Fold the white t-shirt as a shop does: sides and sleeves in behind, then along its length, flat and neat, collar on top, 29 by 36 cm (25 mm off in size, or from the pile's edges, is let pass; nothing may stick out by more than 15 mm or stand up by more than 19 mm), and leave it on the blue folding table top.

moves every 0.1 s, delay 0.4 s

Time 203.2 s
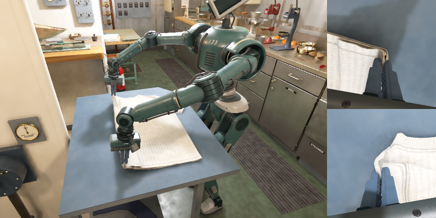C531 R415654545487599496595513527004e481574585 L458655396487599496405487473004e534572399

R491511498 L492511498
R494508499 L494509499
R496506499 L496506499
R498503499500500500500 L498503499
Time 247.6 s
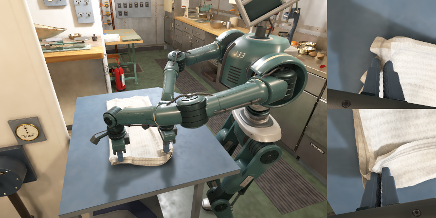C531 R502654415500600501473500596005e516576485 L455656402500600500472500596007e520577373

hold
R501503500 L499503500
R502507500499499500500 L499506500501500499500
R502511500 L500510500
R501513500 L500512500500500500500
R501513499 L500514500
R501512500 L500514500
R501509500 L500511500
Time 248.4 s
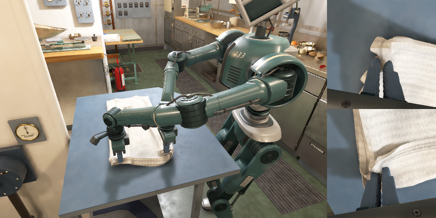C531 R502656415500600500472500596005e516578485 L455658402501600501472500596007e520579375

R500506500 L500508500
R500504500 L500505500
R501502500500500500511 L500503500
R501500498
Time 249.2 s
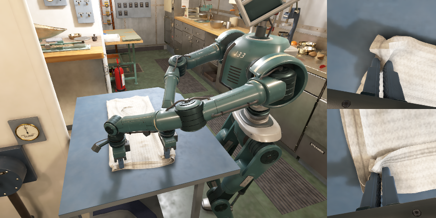C531 R503663415500600500472500596011e517581483 L455665402501600501472500596007e520583377

R500499495500500500515
R500499496
R500499497500500500509
hold
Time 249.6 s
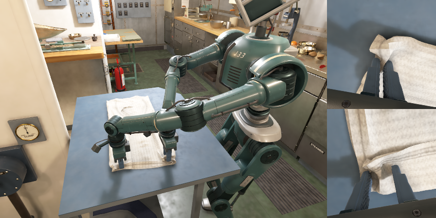C531 R503662413500600500472500596040e518581482 L455666402501600500472500596007e520583377

R499500500
R499500500
hold
hold
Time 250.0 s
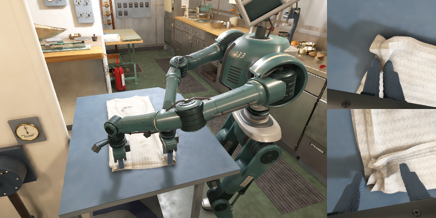C531 R503662411500600500472500596058e519581480 L455665402501600500472500596007e520583377

R500501501500500500496
R500501503500500500494
R500502504
R500503503
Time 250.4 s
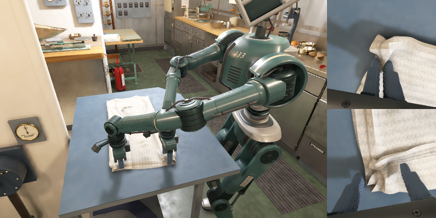C531 R503662411500600500472500596058e519582480 L455665402501600501472500596007e520583377

R500503502
R500503502
hold
R501501500
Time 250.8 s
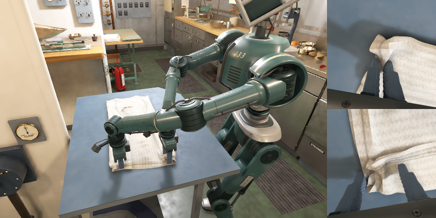C531 R503663412500600500472500596052e518582481 L455665402501600500472500596007e520583377

hold
hold
hold
R500502500
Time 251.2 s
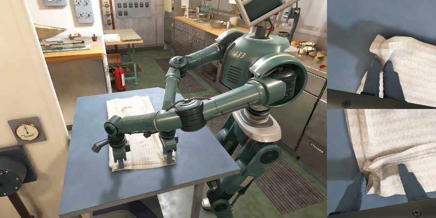C531 R503664413500600500472500596052e518582482 L455665402501600501472500596007e520583377

R500503500
R500504500
R500504500
R500504500
R500504500
hold
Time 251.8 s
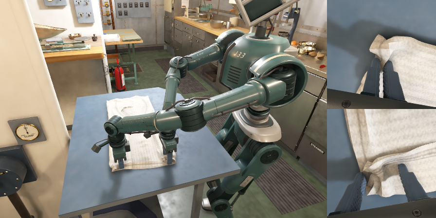C531 R503665413500600500472500596052e518583481 L455665402501600500472500596007e520583377

hold
hold
hold
hold
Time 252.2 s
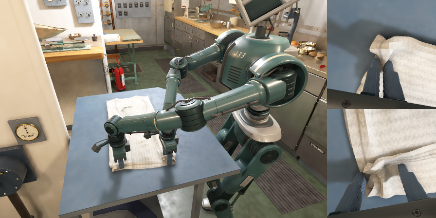C531 R503665413500600500472500596052e519583481 L455665402500600500472500596007e520583377

R500504500500500499496
R500504501
R500503501499500500496
hold
R500504501499500499496
R500504502
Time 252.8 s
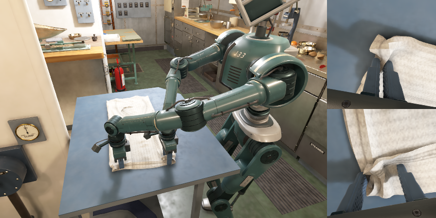C531 R503665413500600501472499596048e519583481 L455665402501600500472500596007e520583377

R500504502499500500496
R499504502500500500500
R500504502500500499495
R500503502
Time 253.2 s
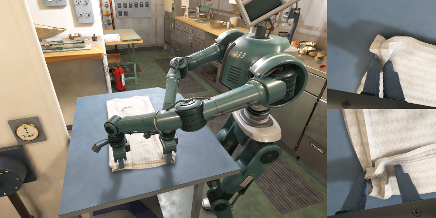C531 R503665414500600500472500596040e518583482 L455665402500600500472500596007e520583377

R500503502499500500496
R500504502
R500504502500500499496
hold
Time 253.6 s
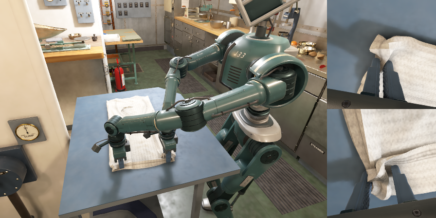C531 R503665414500600501472499596032e518583482 L455665402501600500472500596007e520583377

R500504502499500499496
hold
R500504502500500500496
R499504502
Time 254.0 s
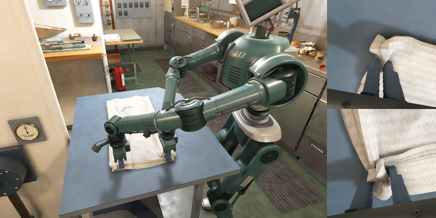C531 R503665415500600501472499596024e518583483 L455665402500600500472500596007e520583377

R499504502500500500495
R500504503
R500504503500500500493
R499504503500500499493
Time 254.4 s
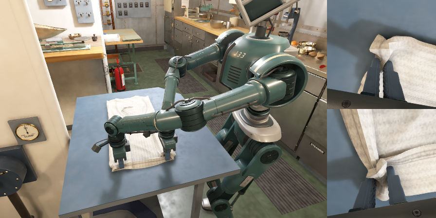C531 R502665415500600500472500596017e517583483 L455665402500600500472500596007e520583377

hold
R500504503
hold
hold
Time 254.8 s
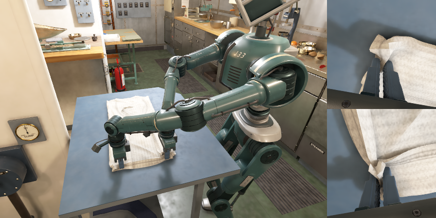C531 R502665416500600500472500596007e517583484 L455665402501600501472500596007e520583377

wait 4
R500502502 L500498500
R500499502 L500496500
R500495502 L500493500
R500491501 L500490500
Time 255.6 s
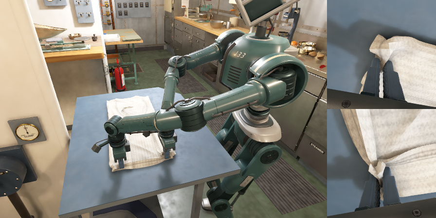C531 R502665416500600500472501596007e517583485 L455665402501600501472500596007e520583377

R499488501 L500488500
R499486500 L500487500
R500485500500501501500 L500487500
R500486501 L500487500
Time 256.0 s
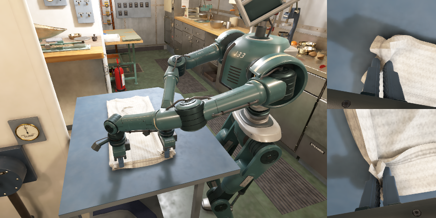C531 R502663417501600500472500596006e516581485 L455662402500600500472500596007e520581376

R500486501 L500487500
R500486501 L500486500
R500487500 L500488500499500500500
R500489500 L500490500
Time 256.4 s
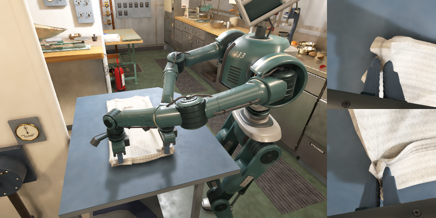C531 R502656417500600500473500596006e515577487 L455657402501600501472500596007e520578374

R500492500 L500492500
R500494500 L500495499
L500498499
hold
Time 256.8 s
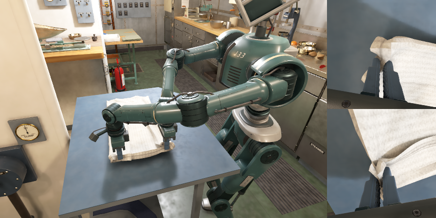C531 R502651417500600500473500596006e514574488 L455651402500600500472500596007e520575373

hold
hold
hold
R500497499 L500497500
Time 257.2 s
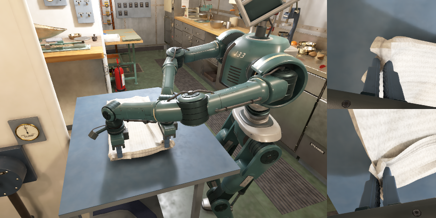C531 R502649417500600500473500596006e514573488 L455650402501600500472500596007e521574372

R500494499 L500494499500501501500
R501490498 L501489499
R501487498 L501486498
R501484497 L501483498
R501483497 L501482498
R501482497 L501480497
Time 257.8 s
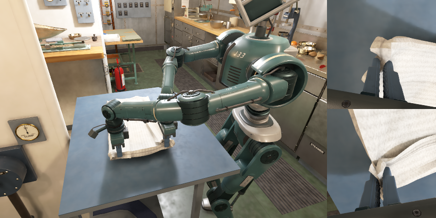C531 R502647417500600500473500596006e514571488 L455647401500600500473500596007e521572371

R501481497 L502480498
R502482496 L501480498
R501482496 L501481498
R501482497500499499500 L502481497
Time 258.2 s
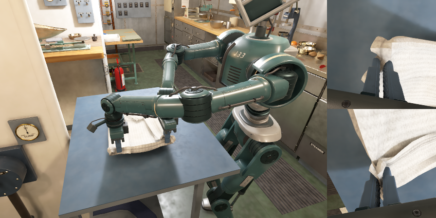C531 R502639416500600500473500596006e514567488 L455639400500600500473500596007e522568368

R501482497 L501481497
R501484497 L501483498
R501486498 L501485499
R500489498 L501489499
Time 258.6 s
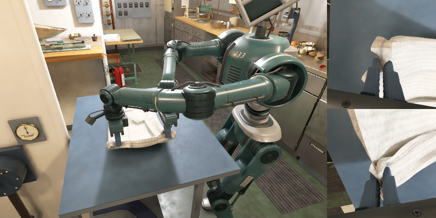C531 R503631414500600500472500596006e514563487 L456630399500600500473500596007e523564366

R500493498 L500492499
R500497499 L500496499501500500500
hold
hold
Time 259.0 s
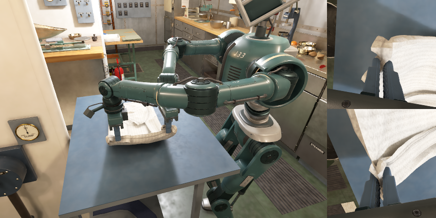C531 R504625413501600500472500596006e515560487 L456624399500600500473500596007e523561365

hold
hold
B500499500
B501497500
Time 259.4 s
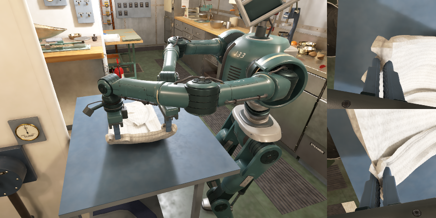C531 R504624413501600500472500596006e515560486 L456623398500600501473499596007e524560365

B502493500
B502489500
B503486500
B504483499
B505479499
B505476500
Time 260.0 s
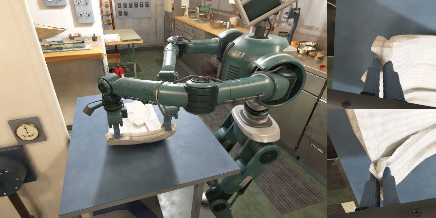C531 R503624415501600500472500596006e514560489 L455623401500600501473499596007e523560367

B506474500
B506472499
B507470499
B507467500
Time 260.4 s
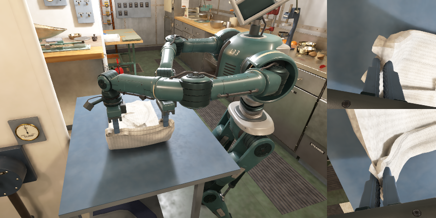C531 R500624424501600500472500596006e512560498 L453623410500600501473499596007e520560376

B507466500
B508464499
B508464499
B508463499
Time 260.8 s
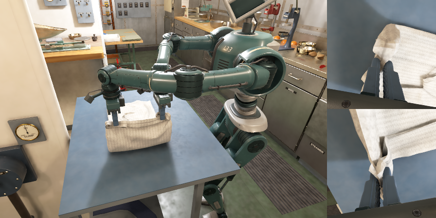C531 R497624438501600500472500596006e508560512 L449623424500600501473499596007e517560390

B509462499
B509462499
B508463499
B508463500
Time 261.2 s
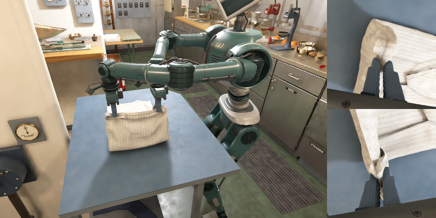C531 R492624454501600500472500596006e504560528 L445623440500600501473499596007e512560406

B508463500
B508465499
B508467499
B507469499
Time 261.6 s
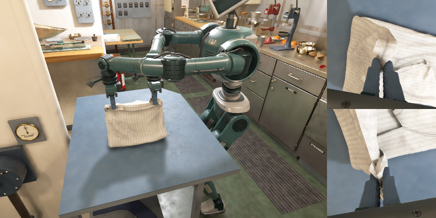C531 R488624471501600500473500596006e499560545 L440623457500600501473499596007e507560423

B506470500
B506473500
B506476499
B505478499
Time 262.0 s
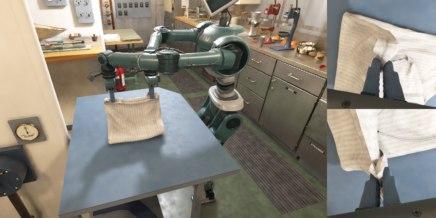C531 R483624486501600500473500596006e495560560 L436623472500600501474499596007e503560438

B504481500
B503484500
B503488500
B502491500
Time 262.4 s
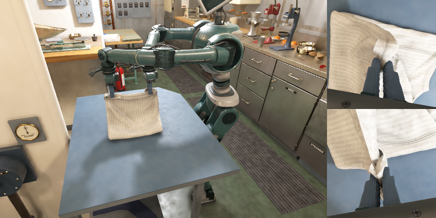C531 R480624498501600500473500596006e492560571 L433623484500600501474499597007e500560449

R500500500 B501494500
hold
hold
hold
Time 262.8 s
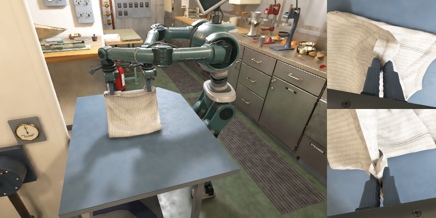C531 R479624503501600500473500596006e491560577 L431623490500600500474499596007e498560455

hold
hold
hold
hold
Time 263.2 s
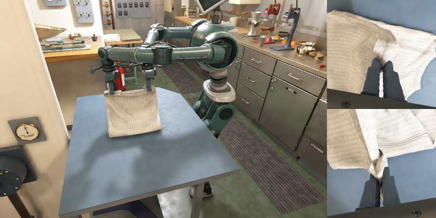C531 R479624504501600500473500596006e491560578 L431623490500600501474499596007e498560456

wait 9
R500501501 L500501502
R499503503 L499503504
R499505506 L498506506
R499507507 L498508507
R499508508 L498509509
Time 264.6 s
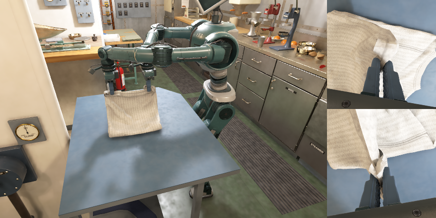C531 R479624504501600500473500596006e491560578 L431623490500600501474499596007e498560456

R498509509 L498509511
R498509509 L498510511500499500500
R498509509 L498510511
R498509509 L497510511
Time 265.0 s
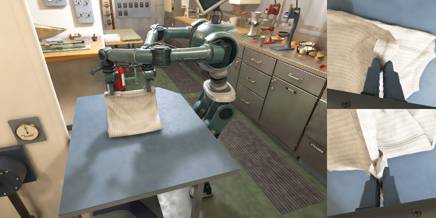C531 R478627507501600500473500596006e490561581 L430626494500600501474499597007e497562459

R498509509 L497510511
R498509510 L498510511
R498509510 L498510510
R498509509500499501500 L497510511
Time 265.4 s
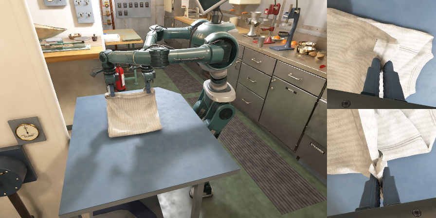C531 R477631511501600500473500596006e489563584 L429631499500600501473499596007e495565463

R498509509 L497510511499499500500
R499509508 L498509510
R498507507 L498508508
R499505505 L499506506
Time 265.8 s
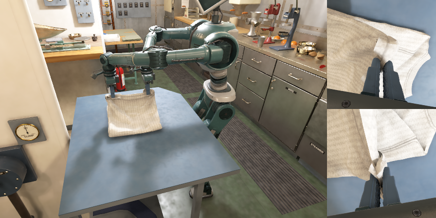C531 R476635515500600500472500596006e488565588 L428635503500600501473499596007e494567468

R499504504 L500504505
L500502502
hold
hold
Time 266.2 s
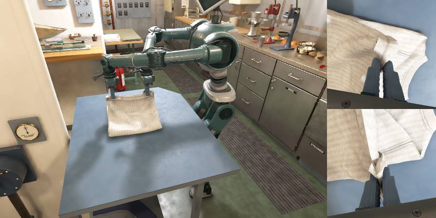C531 R475638519500600500472500596006e487566591 L427639507500600500472500596007e493570472

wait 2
R501500499
R501500498 L500500498 B501498500
R502500496 L501500495 B501496500
R502500494 L502500494 B502494500
R503500492 L504499493 B503492500
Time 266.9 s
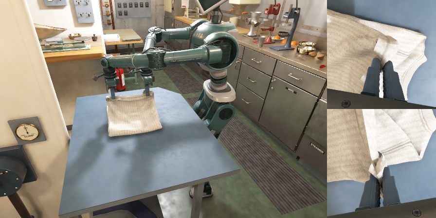C531 R475639519500600500472500596006e487566591 L427639508500600500472500596007e492570472

R504500490 L504499490 B504490500
R504500489 L504500489 B504488500
R505500488 L505500488 B504487500
R506500487 L505500487 B505487500
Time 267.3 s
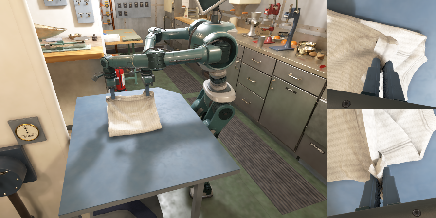C531 R476639519500600500472500596006e487567591 L427639507500600500472500596007e492569472

R506500486 L505500486 B505487500
R505500486 L505500486 B505486500
R505499487 L505499486 B505486500
R506499487 L505499487 B505486500
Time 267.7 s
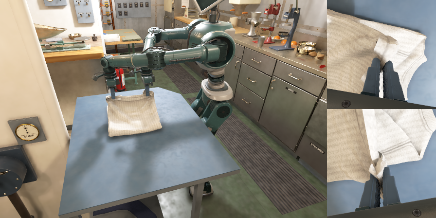C531 R476639519500600500472500596006e486567591 L427639508500600500472500596007e492569471

R505500487 L505500488 B505487500
R504500488 L504500489 B504489500
R503500491 L504500490 B503490500
R503500492 L503500492 B503492500
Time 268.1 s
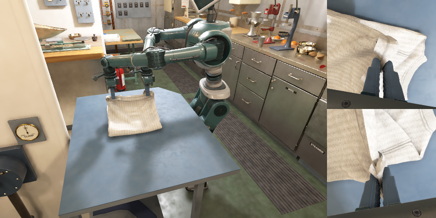C531 R476639519500600500472500596006e485568592 L427639508500600500472500596007e492568471

R503500494 L502500494 B503494500
R502500496 L501500496 B502496500
R500500498 L501500498
hold
